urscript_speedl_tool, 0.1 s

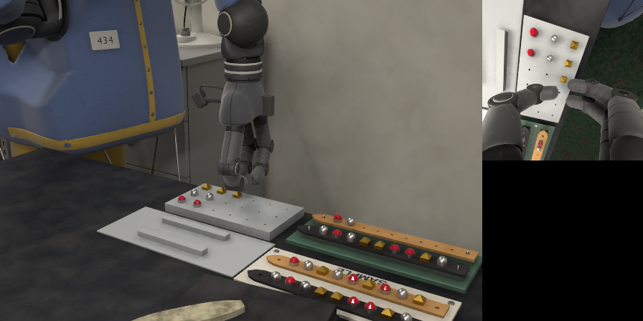R 4 358 920, 1 100 -1, 36 1 93, 13, tips 0 -18 158, 15 17 160, -15 17 160. Base. Camera 396, 0 32 95, 100 0 0

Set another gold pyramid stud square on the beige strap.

speedl(in_tool([0.015, 0.002, 0.010, 0.00, -0.02, -0.05]), a=5)
rq_move(233)
set_thumb([0.000, 0.000, 0.000])
set_index([0.000, 0.000, 0.000])
set_middle([0.000, 0.000, 0.000])
set_base([0.000, 0.000, 0.00])
